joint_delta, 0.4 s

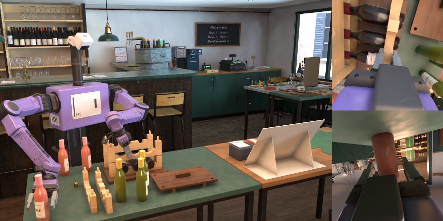R joints 107 57 27 96 -14 70 117, 599 -514 871, 74 -57 -37, 61 79 0, 80. L joints 73 3 102 75 -69 -143 -172, 524 -2 928, 14 32 -94, 92 -40 0, 24. Torso joints 761. Base. Camera 1741 -942 1507, -69 69 -22, 71 70 -2

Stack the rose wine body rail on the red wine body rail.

R488493506480507485508500 L483496513495482496495476 B500500500
